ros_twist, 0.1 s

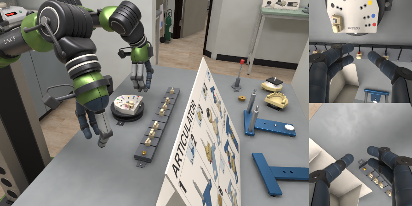R 549 -294 164, -1 0 -100, -82 57 1, 23, tips 0 -21 146, 12 20 147, -12 20 146. L 548 41 113, 18 -19 -96, 17 97 -16, 23, tips 0 21 145, 12 -20 147, -12 -19 146. Base. Camera 773 -628 500, -23 81 -54, 96 28 2

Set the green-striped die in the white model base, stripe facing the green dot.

right_twist: {linear: {x: 0.000, y: 0.000, z: 0.000}, angular: {x: 0.00, y: 0.00, z: 0.00}}
right_gripper: {position: 0.023}
right_thumb: {thumb_x: 0.000, thumb_y: 0.000, thumb_z: 0.000}
right_index: {index_x: 0.000, index_y: 0.000, index_z: 0.000}
right_middle: {middle_x: 0.000, middle_y: 0.000, middle_z: 0.000}
left_twist: {linear: {x: 0.039, y: 0.075, z: 0.001}, angular: {x: 0.12, y: 0.01, z: -0.70}}
left_gripper: {position: 0.023}
left_thumb: {thumb_x: 0.000, thumb_y: 0.000, thumb_z: 0.000}
left_index: {index_x: 0.000, index_y: 0.000, index_z: 0.000}
left_middle: {middle_x: 0.000, middle_y: 0.000, middle_z: 0.000}
cmd_vel: {linear: {x: 0.000, y: 0.000}, angular: {z: 0.00}}
